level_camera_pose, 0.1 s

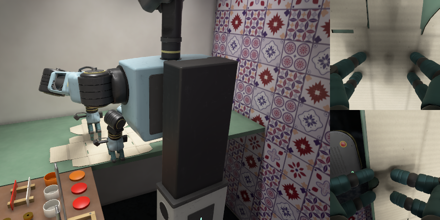R -219 608 923, -11 96 24, -39 -27 88, 19, tips 19 -21 109, 19 14 107, -19 14 107, -19 -21 109. L -361 591 1109, 1 100 -1, -40 1 92, 65, tips 19 45 131, 19 -36 130, -19 -46 131, -19 46 131. Base. Camera 607, 1 37 93, 100 -1 0
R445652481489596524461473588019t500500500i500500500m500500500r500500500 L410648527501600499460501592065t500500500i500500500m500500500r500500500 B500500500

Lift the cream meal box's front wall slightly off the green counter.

R444650483487595528462469587004t500509495i500493495m500493495r500513493 L410651527500600500460500592071t500500501i500495501m500497500
